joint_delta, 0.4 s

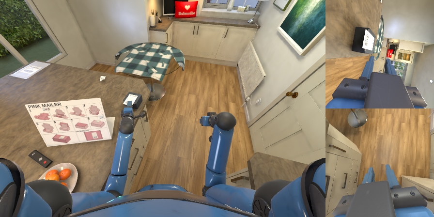R joints 7 1 138 4 -108 -5, 477 -251 1097, 53 0 -85, 0 -100 0, 35. L joints -4 -3 111 -21 -34 104, 625 224 1073, 96 13 -24, 26 -7 96, 34. Torso joints 766. Base. Head 0 52. Camera 108 0 1686, 62 0 -78, 0 -100 0

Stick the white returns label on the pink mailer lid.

R499501497500501500500 L524506455526544478500 B500500500
